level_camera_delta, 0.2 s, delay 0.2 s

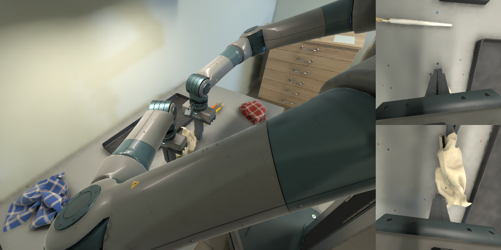R 22 583 559, 1 100 0, -81 1 58, 0. L -91 581 411, 0 100 0, -90 0 43, 3. Base. Camera 1378, -3 67 74, 100 5 0

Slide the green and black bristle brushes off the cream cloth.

R503476499500500500501 L500500500500500500498 B500500500
